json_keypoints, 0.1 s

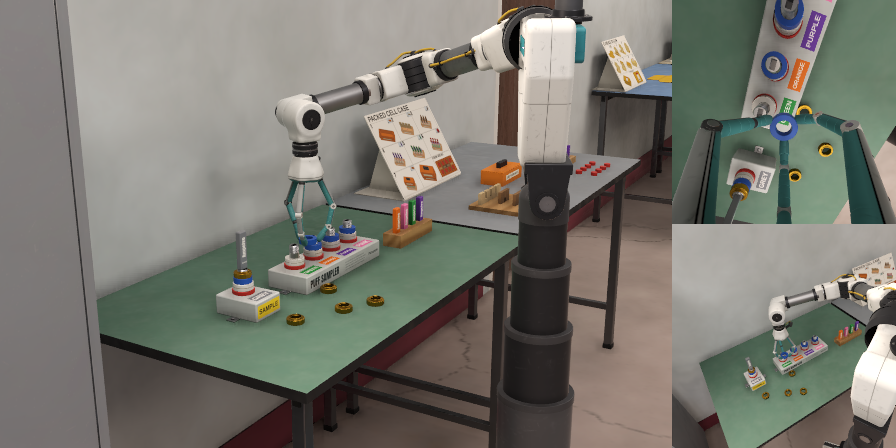R 528 -232 127, 0 0 -100, -79 62 0, 38, tips 0 -26 199, 22 13 199, -21 12 199. Base. Camera 182 1844 795, 13 -95 -29, -99 -13 -2
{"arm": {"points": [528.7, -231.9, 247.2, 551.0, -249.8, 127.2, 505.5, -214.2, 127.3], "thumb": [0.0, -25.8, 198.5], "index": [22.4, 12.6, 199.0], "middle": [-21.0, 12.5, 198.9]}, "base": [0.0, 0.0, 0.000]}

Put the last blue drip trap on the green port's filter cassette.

{"arm": {"points": [564.1, -252.4, 246.7, 581.3, -266.1, 126.8, 547.5, -239.6, 126.7], "thumb": [0.0, -15.7, 196.1], "index": [9.0, 3.2, 195.0], "middle": [-8.7, 5.5, 194.9]}, "base": [0.1, -0.1, 0.000]}
